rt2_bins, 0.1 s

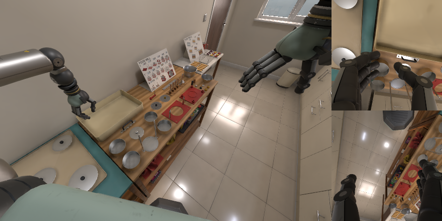R 474 -239 547, -1 0 -100, 0 100 0, 126, tips 0 -75 145, 23 74 147, 0 74 147, -23 74 147. L 492 526 248, 0 0 -100, 94 -35 0, 29, tips 0 24 145, 23 -22 147, 0 -23 147, -23 -22 147. Base. Camera 136 14 754, 66 12 -74, 18 -98 0

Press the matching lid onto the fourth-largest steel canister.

0 127 128 128 128 128 128 0 128 128 128 128 128 128 128 128 128 128 128 128 127 128 128 128 128 128 196 128 128 128 128 128 128 128 128 128 128 128 128 128 128 128
